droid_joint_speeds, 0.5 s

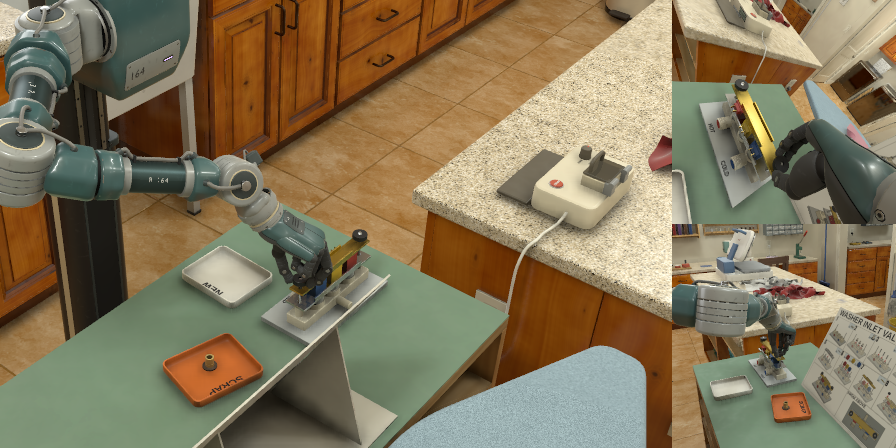R joints 90 52 -106 111 62 -42 37, 537 -96 964, 0 1 -100, 82 57 0, 18, tips 15 30 124, 23 62 125, 6 63 125, -10 43 56, -22 42 51. Torso joints 752. Base. Camera 1312 -1154 2045, -45 67 -59, 81 59 5

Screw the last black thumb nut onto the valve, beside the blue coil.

[-0.05, -0.04, 0.06, 0.06, -0.26, -0.22, 0.48, 0.97, 0.000, 0.000, 0.000, 0.000, 0.000, 0.000, 0.000, 0.000, 0.000, 0.000, 0.000, 0.000, 0.000, 0.000, 0.000, 0.000, 0.000, 0.000, 0.000]
